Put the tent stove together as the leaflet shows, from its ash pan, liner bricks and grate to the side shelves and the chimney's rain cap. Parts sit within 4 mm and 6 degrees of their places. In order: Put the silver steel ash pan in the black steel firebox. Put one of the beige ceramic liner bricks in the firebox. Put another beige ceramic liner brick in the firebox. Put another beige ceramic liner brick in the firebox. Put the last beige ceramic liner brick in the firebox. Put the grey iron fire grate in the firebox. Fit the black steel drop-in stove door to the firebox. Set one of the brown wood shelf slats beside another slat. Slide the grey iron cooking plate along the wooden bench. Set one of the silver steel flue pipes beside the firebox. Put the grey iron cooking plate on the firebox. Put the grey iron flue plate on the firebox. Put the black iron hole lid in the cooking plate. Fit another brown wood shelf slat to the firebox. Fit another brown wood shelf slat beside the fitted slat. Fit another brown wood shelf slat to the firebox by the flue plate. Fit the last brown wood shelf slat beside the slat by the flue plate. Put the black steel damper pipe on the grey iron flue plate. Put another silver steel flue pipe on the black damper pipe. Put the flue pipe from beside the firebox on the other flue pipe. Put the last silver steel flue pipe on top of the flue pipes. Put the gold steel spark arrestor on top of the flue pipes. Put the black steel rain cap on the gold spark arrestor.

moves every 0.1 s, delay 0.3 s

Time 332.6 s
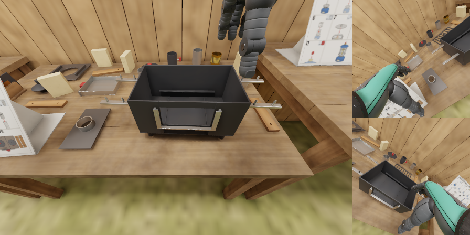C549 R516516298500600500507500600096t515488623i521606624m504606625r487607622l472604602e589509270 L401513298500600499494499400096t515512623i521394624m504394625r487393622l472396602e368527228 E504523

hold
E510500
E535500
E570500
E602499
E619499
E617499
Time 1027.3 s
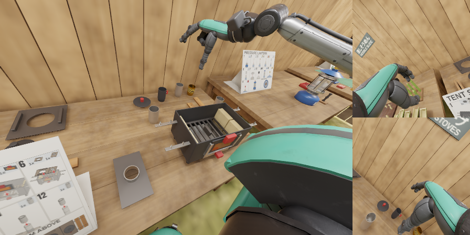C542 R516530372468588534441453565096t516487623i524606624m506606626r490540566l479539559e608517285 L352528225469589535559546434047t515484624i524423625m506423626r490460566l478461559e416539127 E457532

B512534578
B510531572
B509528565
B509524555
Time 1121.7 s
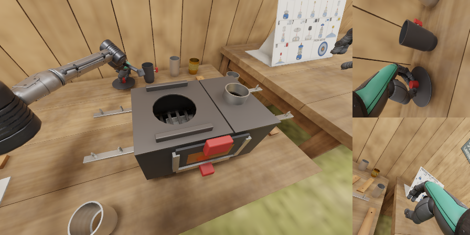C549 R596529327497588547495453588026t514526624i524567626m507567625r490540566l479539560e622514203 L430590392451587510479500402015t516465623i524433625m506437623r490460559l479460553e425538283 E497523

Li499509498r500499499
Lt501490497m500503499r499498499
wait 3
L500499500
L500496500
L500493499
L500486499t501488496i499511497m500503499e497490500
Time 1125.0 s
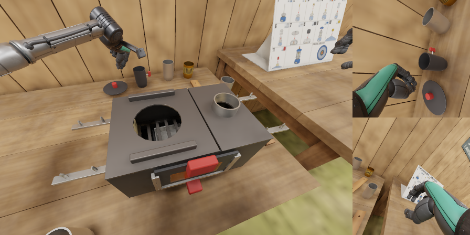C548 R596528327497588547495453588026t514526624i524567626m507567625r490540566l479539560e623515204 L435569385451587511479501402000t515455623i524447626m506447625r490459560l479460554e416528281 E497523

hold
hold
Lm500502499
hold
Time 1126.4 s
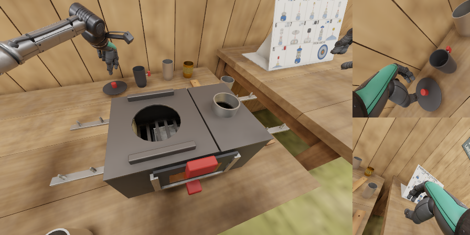C549 R596529327497588547495453588026t514526624i524567626m507567625r490540566l479539560e622514203 L426572384481598498512500401036t515479624i524428626m506427626r490460565l478460557e412530279 E497523

hold
L500499500500500500500l501500501
hold
hold
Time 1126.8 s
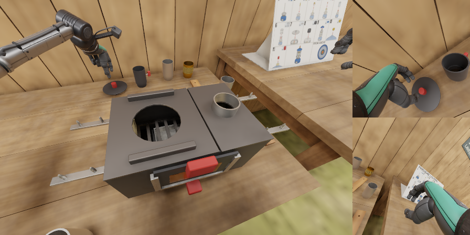C549 R596529327497588547495453588026t514526624i524567626m507567625r490540566l479539560e622514203 L422575383500600500531500405038t515480624i524427626m506427625r490460566l478461559e408532277 E497523

L500512499
L500524498
L499532498e497511498
L499529500e499509499
L500524500e501508499
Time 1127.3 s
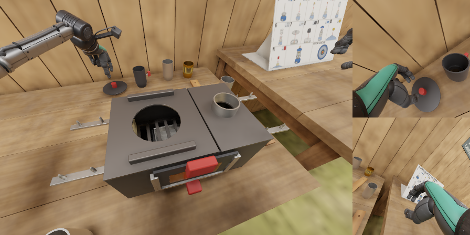C548 R596529327497588547495453588026t514526624i524567626m507567625r490540566l479539560e622514203 L422577384500600500531500405038t515480624i524427626m506427625r490460566l479461560e408533277 E497523

L501517500500501499500
L500508499
hold
hold
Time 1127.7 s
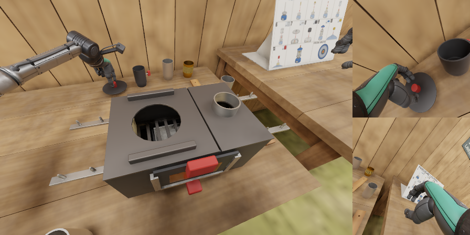C549 R596528327497588547495453588026t514526624i524567626m507567625r490540566l479539560e622514203 L422589383500600500530500405038t515480624i524427626m506427625r490460566l479461560e408537277 E497523

hold
Lt500497500i500504500m500502500
L500499500t500495500i500506500m500505500
Lt500495500i500506500
Lt500496500i500506500m500505500
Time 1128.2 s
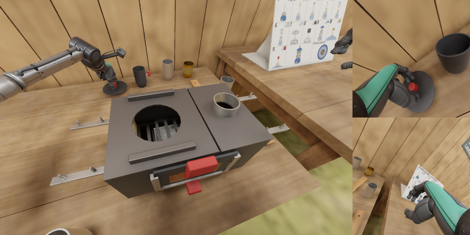C549 R596529327497588547495453588026t514526624i524567626m507567625r490540566l479539560e622514203 L422591383500600500530500404038t515480624i524427626m506427625r490460566l479461560e408538277 E497523

Lt500496500i500506500m500505500
Lt500496500i500506500m500505500
Lt500496500i500506500m500505500
Lt500501500i500506500m500505500
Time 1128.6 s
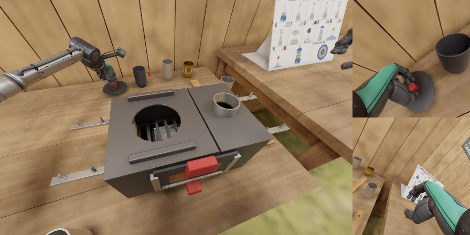C549 R596529327497588547495453588026t514526624i524567626m507567625r490540566l479539560e622514203 L422591383500600500530500404027t515475624i524433626m506432625r490460566l479461560e408538277 E497523

Li500506500m500505500
Li499502499m500505500
L500500500m500505500
Lm500505500
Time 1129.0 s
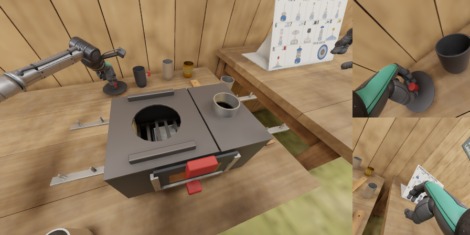C549 R596529327497588547495453588026t514526624i524567626m507567625r490540566l479539560e622514203 L422591383500600500530500404019t515473625i524440626m506438625r490460566l479461560e408538277 E497523

Lt500498500m500501500
Lt501489498i499505499m500503498r500499499l500500499
Lt502482495i499509497m499506496r500500497l500500497
Lt502477493i498512496m499510495
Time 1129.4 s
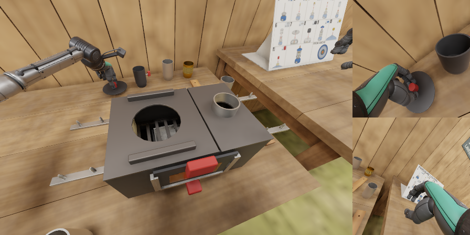C549 R596529327497588547495453588026t514526624i524567626m507567625r490540566l479539560e622514203 L422591383500600500530500404017t515474625i524441625m506443626r490460566l479461560e408538277 E497523

Lr500500497l501500497
Li498512496r500500497l501499498
Lr500500497l501499498
Lr500500497l500500498
L500499500
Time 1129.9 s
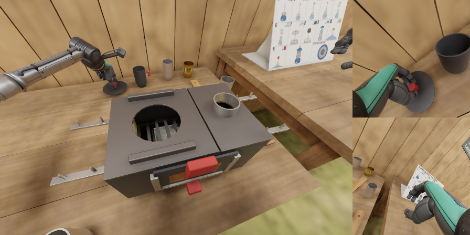C549 R596529327497588547495453588026t514526624i524567626m507567625r490540566l479539560e622514203 L422591383500600500530500404013t514472624i524442625m506445625r490460562l479460556e408538277 E497523

Lt503478493r500499497l500500498
hold
hold
Li497512495r499499499l500499498
hold
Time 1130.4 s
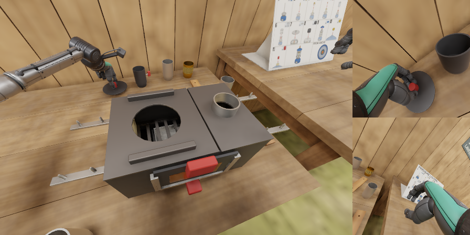C549 R596529327497588547495453588026t514526624i524567626m507567625r490540566l479539560e622514203 L422591383500600500530500405013t515472624i525443626m506445624r491460559l479460554e408538277 E497523

L500498500
Lm500507497r500499499l500499499
hold
L500496499
L500492499
L500484500
L501479500
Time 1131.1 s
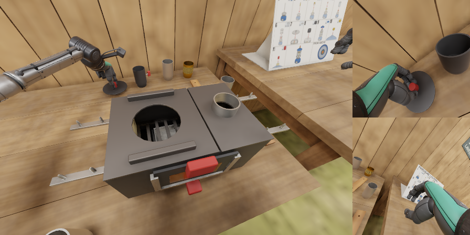C549 R596529327497588547495453588026t514526624i524567626m507567625r490540566l479539560e622514203 L422591383500600500530500405013t515472624i525443625m506445625r490458556l478458551e408538277 E497523

L501483499
hold
hold
L500498500i496513495r500499500
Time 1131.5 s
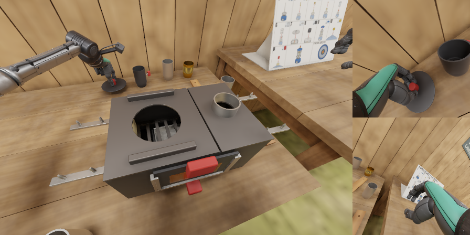C549 R596529327497588547495453588026t514526624i524567626m507567625r490540566l479539560e622514203 L422586383500600500530500404013t515472624i525442626m506445625r490458556l478458551e408536277 E497523

L501496499
L502486497
L503475495501501500500
L506465491501502500500
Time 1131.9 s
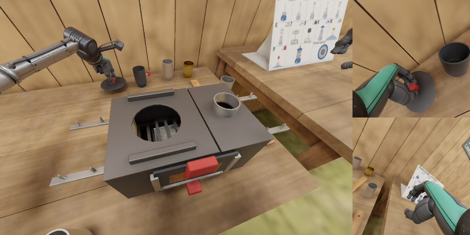C549 R596529327497588547495453588026t514526624i524567626m507567625r490540566l479539560e622514203 L422585383500600500530499405013t515472624i525442626m506445625r490458556l478458551e408536277 E497523

L509461487500503500500
L511457485500503501500e490482494
L512456483500503501500e490481494
L513455482500503500500e491482493
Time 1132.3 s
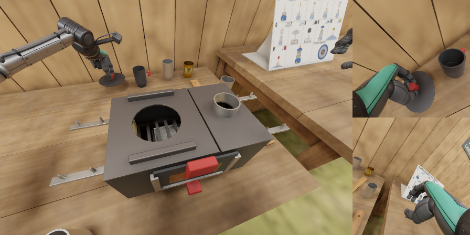C549 R596529327497588547495453588026t514526624i524567626m507567625r490540566l479539560e622514203 L423577381500600501528500404013t515471624i524442626m506445625r490457556l478458551e405533275 E497523

L513456481500503500500e493485494
L513458482500504500500e495485495
L512463483500503500500e496487495
L512471483500503500500e496490496
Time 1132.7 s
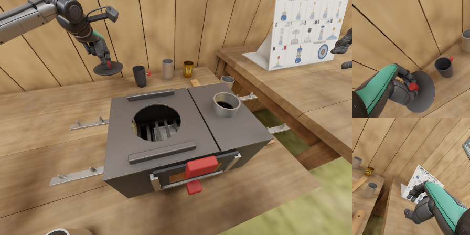C549 R596529327497588547495453588026t514526624i524567626m507567625r490540566l479539560e622514203 L428560375499600501525501403013t515471624i524442626m506445625r490457556l478458551e401526273 E497523

L511479485e497493497
L507488490500502500500e497496497
L503494496500501500500
hold
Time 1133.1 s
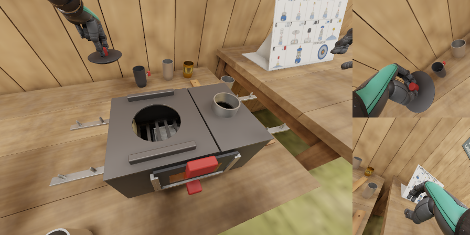C549 R596529327497588547495453588026t514526624i524567626m507567625r490540566l479539560e622514203 L433546368499600502520502402013t515471624i524442626m506445625r490457556l478458551e399521271 E497523

hold
R500498499 L500497499t501479493i497515494m500507497
R500492498e499491498 L500490498e503502501
R500483497501500500500e500479496 L500480497501500500500e507500501
R501474496e501470495 L500470497e511494499
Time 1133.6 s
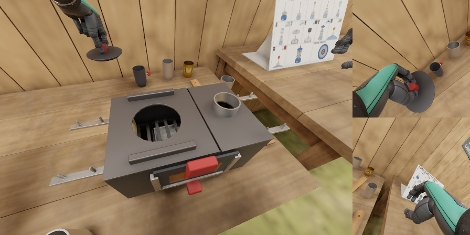C549 R596529327497588547495453588026t514526624i524567626m507567625r490540566l479539560e622514203 L435543366499600502519502402013t515471624i524442626m506445625r490457556l478458551e398520270 E497523

R501469496501500500500e502469497 L500466497e514487499
R501473497e502473500 L500471498501500500500e514487499
R500477500e503476500 L500476500e513486498
R500479501e503476500 L500479501e513483497
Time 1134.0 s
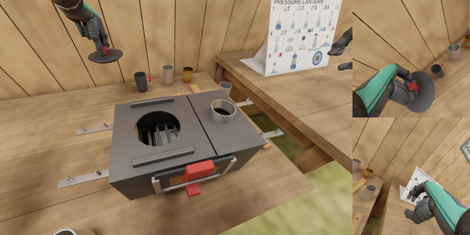C547 R595529329497588548495452588026t514526624i524567626m507567625r490540566l479539560e622514205 L435543368499600503519503402013t515471624i524442626m506445625r490457556l478458551e400526273 E497523

R500480500e503477501 L500479500e513481496
R500479499e503477501 L500479500500500500500e514480496
R500480500e503477501 L500479500499500500500e516481497
R500484501e502478502 L500484501e517484497
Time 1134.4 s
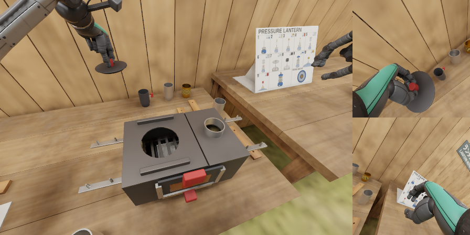C543 R595532336497588548495452588026t514526624i524567626m507567625r490540566l479539560e623517212 L434546375499600503519503402013t515471624i524442626m507445625r490457556l478458551e405534279 E497523

R500492502499500500500e502481502 Le515490497
R500498502e501488501 L500499501
Le506504501
L500501500
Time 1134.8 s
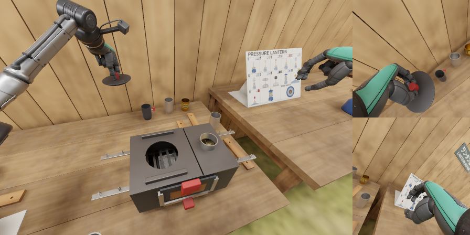C539 R595538343497588548495452588026t514526624i524567626m507567625r490540566l479539560e624522219 L434552382500600502519502402013t515471624i524442626m507445625r490457556l478458551e411540284 E497523

L501496500500500500500
hold
L503495495
L510498485501502500500
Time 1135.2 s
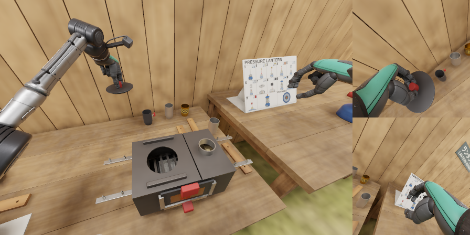C538 R595542346497588547495453588026t514526624i524567626m507567625r490540566l479539560e624523222 L434557384500600502519502402013t515471624i524442626m507445625r490457556l478458551e414545285 E497523

R500499499 L518502475501505501500
L525505465501507501500
L530505459501507500500
L532505456501508500500e484518487
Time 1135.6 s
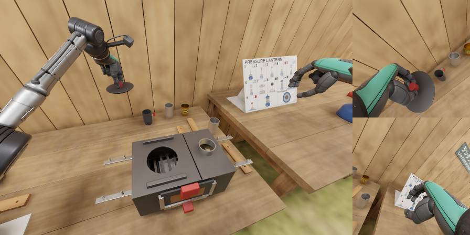C538 R595542346497588547495453588026t514526624i524567626m507567625r490540566l479539560e624523222 L435557382499600502518502402013t515471624i524442626m507445625r490457556l478458551e413546285 E497523

L533506455500509501500
L533507455500509501500
L533506455500508500500
L533506454501508500500
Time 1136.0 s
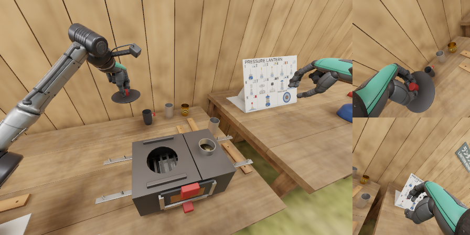C538 R594542346497588547495453588026t514526624i524567626m507567625r490540566l479539560e624523222 L447559367499600505508505400013t515471624i524442626m507445625r490457556l478458551e406555280 E497523

L533506454501509500500
L533507454500509500500
L533507455500508500500e501509496
L533508456501508500500e503508498
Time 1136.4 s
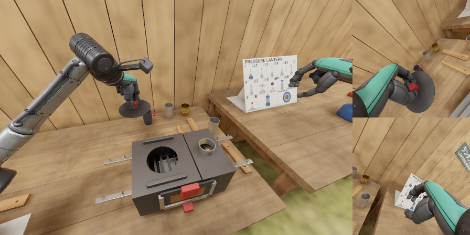C538 R595542346497588547495453588026t514526624i524567626m507567625r490540566l479539560e624523222 L460563349498600507497507400013t515471624i524442626m507445625r490457556l478458551e403561275 E497523

L533510456501508500500e505509498
L531514458500508500500e507512499
L527516463500508500500
L520521472500506501500
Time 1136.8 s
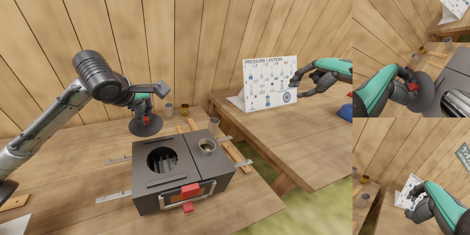C538 R595542346497588547495453588026t514526624i524567626m507567625r490540566l479539560e624523222 L473566331499600509485509402013t515471624i524442626m507445625r490457556l478458551e403566273 E497523

L514519482500504500500
L507512491
hold
hold
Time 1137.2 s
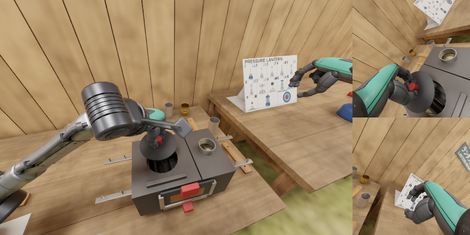C538 R594541346497588547495453588026t514526624i524567626m507567625r490540566l479539560e624523222 L484573316499599511475510404013t514471624i524442626m507445625r490457556l478458551e405571272 E497523

hold
hold
L500501499
L500503498500499499500
L500504498
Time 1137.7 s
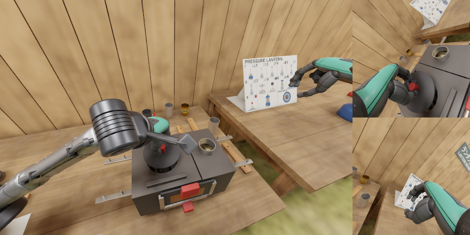C538 R595541346497588547495453588026t514526624i524567626m507567625r490540566l479539560e624523222 L486577314500599510474510404013t514471624i524442626m507445625r490457556l478458551e405572271 E497523

L500504498500498499500
L501504499500498499500t503479493i497516493m499506497
L501504499500499498500
L500503499
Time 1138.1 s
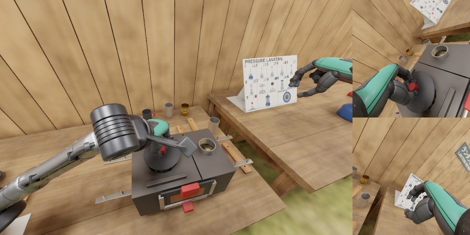C538 R595541346497588547495453588026t514526624i524567626m507567625r490540566l479539560e624523222 L486579313501599510475510404013t514471624i524442626m507445625r490457556l478458551e405573270 E497523

L499503498
L499501497
L499500495
L499500496499499500500
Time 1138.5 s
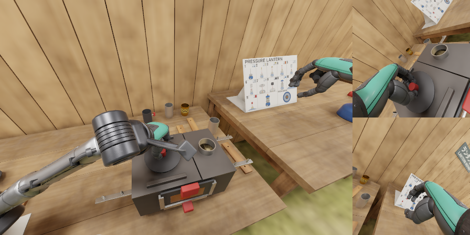C538 R595541346497588547495453588026t514526624i524567626m507567625r490540566l479539560e624523222 L486581313502599510476510403013t515471624i524442626m506445625r490457556l478458551e404575268 E497523

L500500498497499501500
L501500501495500502500
L501501502494500502500
L501501502495500501500
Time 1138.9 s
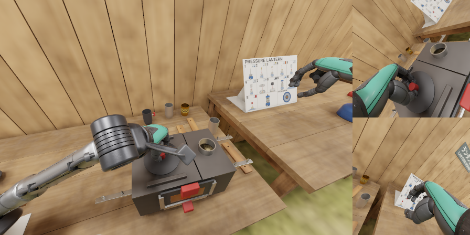C538 R595541346497588547495453588026t514526624i524567626m507567625r490540566l479539560e624523222 L486582312502600509477510403013t515471624i524442626m506445625r490457556l478458551e404575267 E497523

L500500501
L500500500
hold
L500499500
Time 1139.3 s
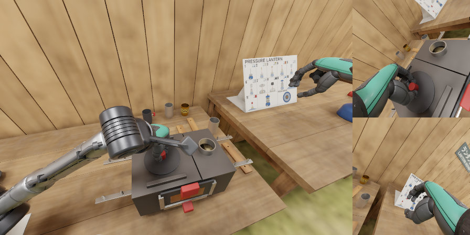C538 R594541346497588547495453588026t514526624i524567626m507567625r490540566l479539560e624523222 L486583312500600502477502403013t514471624i524442626m506445625r490457556l478458551e406575269 E497523

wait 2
L500499499t502488497i498509497m500503499
Lt500499500i500501500m500501500
Lt500501500i500499500m500499500
Lt500501500i500499500m500498500
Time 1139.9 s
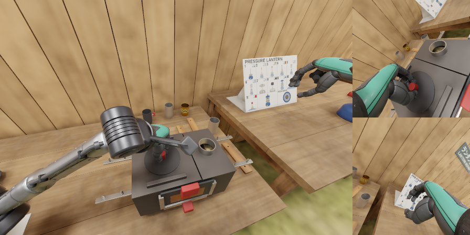C538 R595541346497588547495453588026t514526624i524567626m507567625r490540566l479539560e624523222 L486584312500600502477502403013t514471624i524442626m506445625r490457556l478458551e406575269 E497523

Lt500501499i500498499m500498499
Lt500502500i500498500m500497500
Lt500507500i499490500m500489500r500501502l500501501
Li499489500m500487500r500501504l501502505
